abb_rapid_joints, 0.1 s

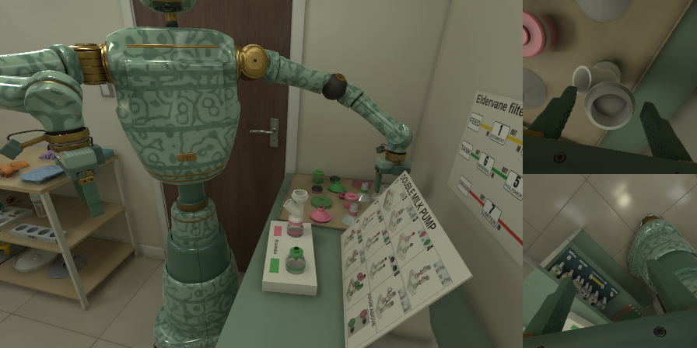R joints 87 47 -92 112 116 -101 156, 420 -199 1090, 1 3 -100, -87 -49 -3, 80. L joints 14 78 -47 49 124 -66 -37, 240 721 906, 0 0 -100, 26 97 0, 72. Torso joints 465. Base. Camera 976 12 1366, -88 25 -40, 27 96 0
T_ROB_R: MoveAbsJ [87.0,47.3,-92.0,111.5,115.7,-101.0,156.3], vmax, fine, tool0;
T_ROB_R: g_MoveTo 80.0;
T_ROB_L: MoveAbsJ [13.8,78.3,-46.7,48.6,123.7,-66.5,-37.1], vmax, fine, tool0;
T_ROB_L: g_MoveTo 71.8;
Set_torso [464.9];
Set_base [0.0,0.0,0.0];

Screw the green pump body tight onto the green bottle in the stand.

T_ROB_L: MoveAbsJ [14.1,78.0,-46.6,48.0,123.6,-66.8,-37.4], vmax, fine, tool0;
T_ROB_L: g_MoveTo 31.8;
